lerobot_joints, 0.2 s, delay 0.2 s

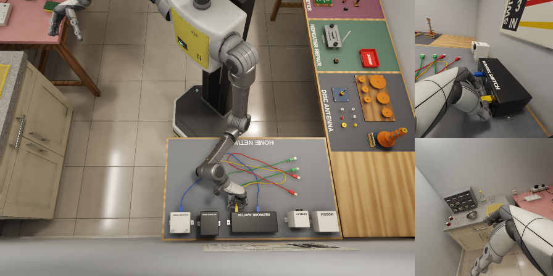R joints -35 109 60 134 -113 70 -40, 490 -340 435, 65 42 -63, 48 -87 -8, 104, tips 9 -10 133, 25 112 135, 7 113 135, -11 113 131. L joints 3 14 14 99 -39 -94 132, 442 623 34, 47 48 -74, 73 -68 3, 1, tips 18 -38 121, 19 -63 123, 7 -48 68, -11 -46 60. Torso joints 732. Base. Camera 614 568 1277, -25 -22 -94, -71 71 2
{"right_j1.pos": -35.5, "right_j2.pos": 109.2, "right_j3.pos": 60.0, "right_j4.pos": 134.4, "right_j5.pos": -112.5, "right_j6.pos": 69.9, "right_j7.pos": -40.0, "right_grip.pos": 100, "right_thumb_x.pos": 8.8, "right_thumb_y.pos": -9.9, "right_thumb_z.pos": 133.1, "right_index_x.pos": 24.9, "right_index_y.pos": 112.2, "right_index_z.pos": 134.9, "right_middle_x.pos": 6.5, "right_middle_y.pos": 112.7, "right_middle_z.pos": 135.3, "right_ring_x.pos": -11.4, "right_ring_y.pos": 113.1, "right_ring_z.pos": 131.3, "left_j1.pos": 2.6, "left_j2.pos": 13.9, "left_j3.pos": 14.5, "left_j4.pos": 99.1, "left_j5.pos": -38.8, "left_j6.pos": -94.0, "left_j7.pos": 131.9, "left_grip.pos": 1, "left_thumb_x.pos": 17.7, "left_thumb_y.pos": -38.3, "left_thumb_z.pos": 121.4, "left_index_x.pos": 19.2, "left_index_y.pos": -62.6, "left_index_z.pos": 122.8, "left_middle_x.pos": 6.9, "left_middle_y.pos": -48.4, "left_middle_z.pos": 67.7, "left_ring_x.pos": -10.6, "left_ring_y.pos": -46.1, "left_ring_z.pos": 60.0, "t1.pos": 731.9, "forward.pos": 0.0, "left.pos": 0.0, "turn_left.pos": 0.0}

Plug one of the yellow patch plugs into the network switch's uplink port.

{"right_j1.pos": -35.4, "right_j2.pos": 108.7, "right_j3.pos": 60.1, "right_j4.pos": 134.5, "right_j5.pos": -112.5, "right_j6.pos": 70.0, "right_j7.pos": -40.3, "right_grip.pos": 100, "right_thumb_x.pos": 8.8, "right_thumb_y.pos": -9.9, "right_thumb_z.pos": 133.1, "right_index_x.pos": 24.9, "right_index_y.pos": 112.2, "right_index_z.pos": 134.9, "right_middle_x.pos": 6.5, "right_middle_y.pos": 112.7, "right_middle_z.pos": 135.4, "right_ring_x.pos": -11.4, "right_ring_y.pos": 113.1, "right_ring_z.pos": 131.4, "left_j1.pos": 1.9, "left_j2.pos": 13.3, "left_j3.pos": 14.3, "left_j4.pos": 100.7, "left_j5.pos": -39.3, "left_j6.pos": -94.2, "left_j7.pos": 131.5, "left_grip.pos": 0, "left_thumb_x.pos": 20.7, "left_thumb_y.pos": -66.7, "left_thumb_z.pos": 108.0, "left_index_x.pos": 24.0, "left_index_y.pos": -37.0, "left_index_z.pos": 106.5, "left_middle_x.pos": 6.9, "left_middle_y.pos": -48.4, "left_middle_z.pos": 67.6, "left_ring_x.pos": -10.7, "left_ring_y.pos": -46.1, "left_ring_z.pos": 60.7, "t1.pos": 731.9, "forward.pos": 0.3, "left.pos": 0.4, "turn_left.pos": 0.0}
